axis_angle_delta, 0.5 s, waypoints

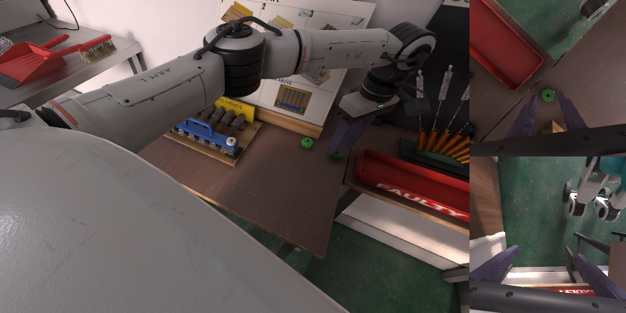R 330 -345 224, 0 0 -100, 0 100 0, 128. L 591 36 47, 0 0 -100, -88 47 0, 46. Base. Head 38 52. Camera 129 46 454, 49 38 -78, 62 -79 0

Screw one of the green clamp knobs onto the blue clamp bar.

right position: 0.0 0.0 0.0
left position: 0.0 0.0 -3.1; rotation: 0.01 0.12 0.99 0.5
base: 0.0 0.0 0.0
